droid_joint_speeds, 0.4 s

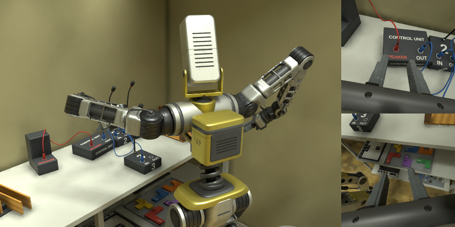R joints 21 136 -86 133 -155 -40 -150, 211 -359 985, 55 56 -62, 72 -70 0, 35. L joints 105 48 -121 114 -145 70 -76, 550 252 994, 75 24 -62, 31 -95 0, 34. Torso joints 437. Base. Camera -1043 726 1688, 82 -45 -35, -48 -88 0

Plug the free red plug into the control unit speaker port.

done
